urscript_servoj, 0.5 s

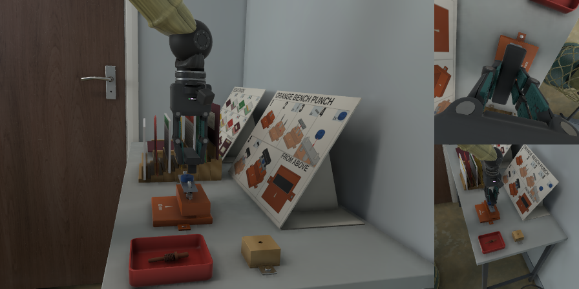R joints 150 -7 24 100 -8 -49 114, 701 41 133, 1 0 -100, -100 -10 -1, 31. Torso joints 414. Camera 673 -664 287, 12 98 -18, 99 -11 3
servoj([2.6132, -0.1216, 0.4129, 1.7532, -0.1445, -0.8544, 1.9863])
rq_move(185)
set_torso([0.414])

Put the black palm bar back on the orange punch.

servoj([2.6079, -0.1144, 0.4206, 1.7690, -0.1581, -0.8435, 1.9992])
rq_move(207)
